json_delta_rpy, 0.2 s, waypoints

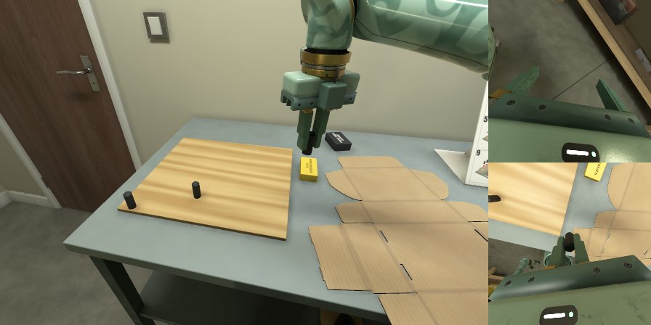R 543 -227 1039, 0 0 -100, 5 -100 0, 17. L -113 357 383, -86 -8 -51, -27 91 31, 110. Base. Head -14 34. Camera 222 -22 1238, 80 -20 -56, -25 -97 0

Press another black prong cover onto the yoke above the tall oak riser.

{"right": {"position": {"x": -8.3, "y": -68.7, "z": 0.6}, "rotation": {"roll": -0.3, "pitch": 0.2, "yaw": 1.6}, "grip": 0.00}, "left": {"position": {"x": -0.6, "y": 0.1, "z": 0.7}, "rotation": {"roll": 0.1, "pitch": -0.2, "yaw": 0.0}}, "base": {"forward": -0.2, "left": 0.1, "turn_left": 0.0}}
